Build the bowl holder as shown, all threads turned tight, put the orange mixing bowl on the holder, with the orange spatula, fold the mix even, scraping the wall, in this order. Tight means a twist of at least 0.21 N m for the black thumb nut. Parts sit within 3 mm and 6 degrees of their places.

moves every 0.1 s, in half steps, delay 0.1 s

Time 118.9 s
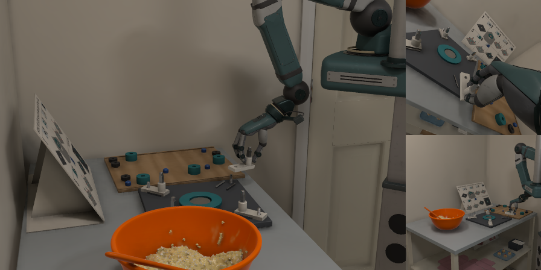C516 R533627622486599496402486486016t514531624i524562625m506562625e542495627

R491500508502502499500
R480500517501506497500t501505499i500497499
R460498534501512497500
R444498549500518496500m500497499
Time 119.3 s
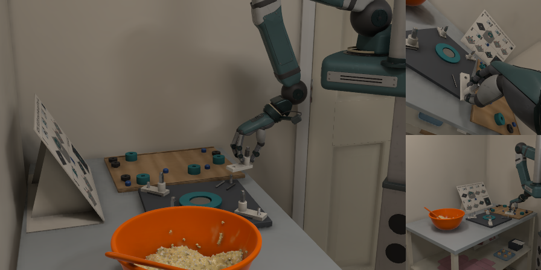C516 R531627623487599497402487488016t514531624i524561626m506562625e542494629

R427498564500522496500t501506499
R419498574500522496500i499497499
R415498579500522496500t501507498
R413498580500520496500i499496499m500496499
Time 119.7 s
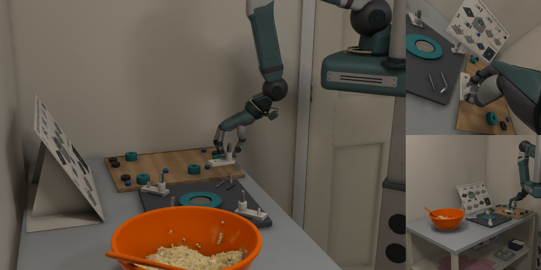C516 R517627635490599498401490502016t514531624i524561625m506561625e543490639

R413498580500518496500t501507498
R413498580499518494500
R413498580499516494500
R415498579500514496500
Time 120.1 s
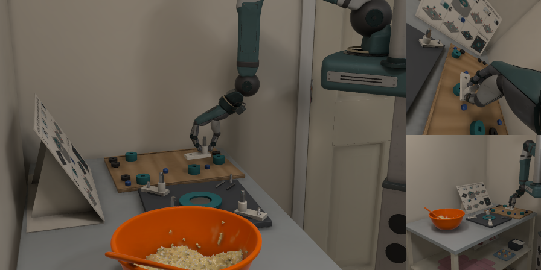C516 R499627651494600498401494516015t515531624i524561625m506561625e544489649

R422500575500512496500
R429504568498512497500
R443508552499508498500
R464516537500506500500
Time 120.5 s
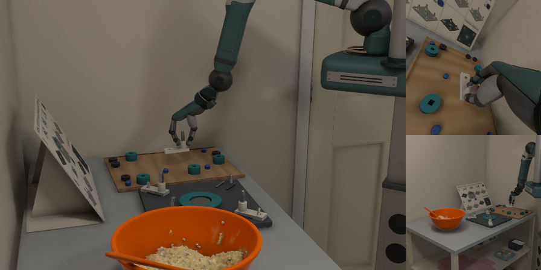C516 R481628667498600497404499526015t515531624i524561625m506561625e543495658

R481522519
R492526510
R496526505500500500500
R498526504
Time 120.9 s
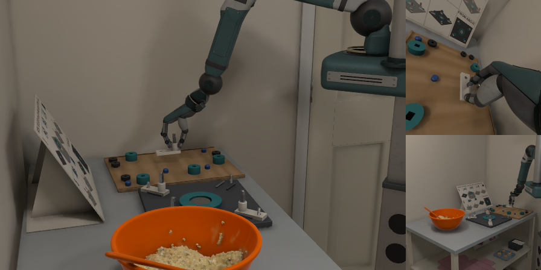C516 R477632671498600497404499528015t515531624i524561625m506561625e541499659

R498528504
R498528504
R498524504
R498520504
